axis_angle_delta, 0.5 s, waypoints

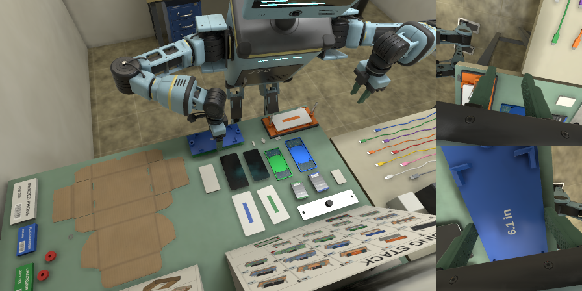R 353 -274 33, 0 0 -100, -99 -16 0, 92. L 338 262 172, 0 0 -100, 99 14 0, 36. Base. Camera 901 -342 867, -52 7 -85, 14 99 0

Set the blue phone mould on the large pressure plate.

right position: -0.7 5.1 8.4; rotation: 0.12 -0.99 0.06 0.1; gripper: 8.2
left position: 0.0 0.0 0.0
base: 0.0 0.0 0.0
